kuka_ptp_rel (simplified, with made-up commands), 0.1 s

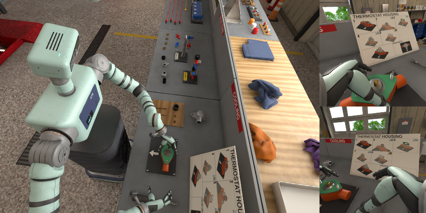R joints 8 65 -4 113 -112 51 -153, 470 -294 955, 7 70 -71, 100 -10 0, 81, tips 13 -10 103, 18 89 104, 3 90 105. L joints 45 16 -46 99 41 -74 100, 495 -89 893, -2 -61 -79, -100 1 1, 60, tips 13 10 103, 13 -88 104, 5 -36 62. Torso joints 257. Base. Camera 449 -365 1758, -4 55 -83, 99 12 4

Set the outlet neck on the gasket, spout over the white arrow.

L: PTP_REL {A1 0.99, A2 1.31, A3 0.77, A4 1.34, A5 2.13, A6 -1.65, A7 0.85}
L: GRIP(59.4)
L: SET_thumb({thumb_x 0.0, thumb_y -4.9, thumb_z 1.1})
L: SET_index({index_x 0.0, index_y 1.9, index_z 0.5})
